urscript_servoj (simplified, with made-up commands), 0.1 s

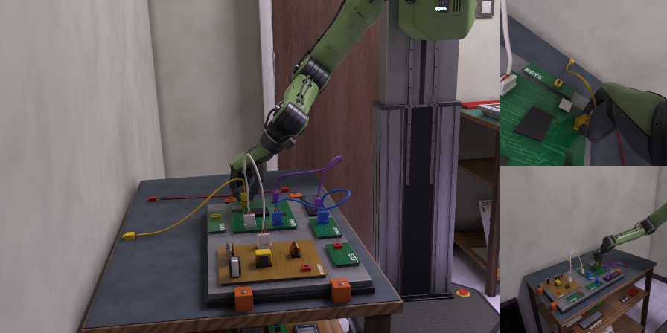R joints 8 41 68 -80 87, 391 -593 835, -6 -5 -100, -10 -99 6, 2, tips 11 37 122, 16 63 125, 7 46 62, -10 43 55. Torso joints 793. Base. Camera 1671 -613 1271, -96 3 -27, 4 100 -5
servoj([0.1434, 0.7136, 1.1876, -1.4047, 1.5149])
rq_move(249)
set_thumb([0.011, 0.037, 0.122])
set_index([0.016, 0.063, 0.125])
set_middle([0.007, 0.046, 0.062])
set_ring([-0.010, 0.043, 0.055])
set_torso([0.793])
set_base([0.000, 0.000, 0.0000])

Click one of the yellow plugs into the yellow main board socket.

servoj([0.1513, 0.6984, 1.1452, -1.3846, 1.5214])
rq_move(255)
set_thumb([0.021, 0.074, 0.102])
set_index([0.024, 0.022, 0.102])
set_middle([0.007, 0.045, 0.062])
